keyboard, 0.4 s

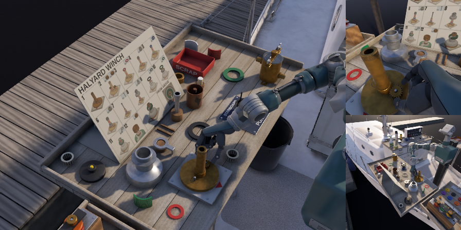R 122 1047 845, -24 76 -61, -94 -1 35, 20, tips 15 22 124, 15 71 125, 6 45 63, -10 43 56, -22 42 50. Base. Camera 1094, 1 71 71, 100 -1 0

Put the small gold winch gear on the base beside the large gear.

> d5 r24 w72 i11 q8 l3 z7 thumb 0 -2 0 index 0 2 0 middle 0 -1 9 ring 0 -2 6 little 1 -3 6
